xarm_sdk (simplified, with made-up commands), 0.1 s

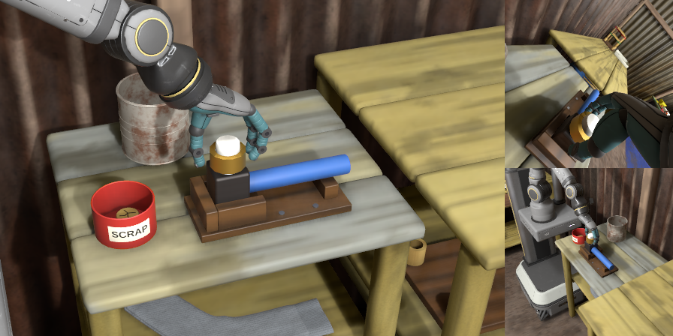R 469 61 98, -1 1 -100, 100 -1 -1, 56, tips 12 5 104, 20 73 105, 6 73 106. Base. Camera 214 -709 666, 29 76 -59, 94 -35 1
arm.set_servo_cartesian([468.7, 60.7, 98.5, -179.1, -0.3, 89.4])
arm.set_gripper_position(586)
arm.move_thumb(12.2, 5.1, 104.4)
arm.move_index(20.1, 73.3, 105.3)
arm.move_middle(5.7, 73.2, 105.6)
base.move(0.0, 0.0, 0.0)

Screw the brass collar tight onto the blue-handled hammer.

arm.set_servo_cartesian([470.3, 59.7, 99.3, -179.8, 0.1, 105.4])
arm.set_gripper_position(581)
arm.move_thumb(12.3, 4.4, 104.2)
arm.move_index(20.2, 73.5, 105.4)
arm.move_middle(5.5, 73.5, 105.6)
base.move(-0.1, 0.1, 0.0)
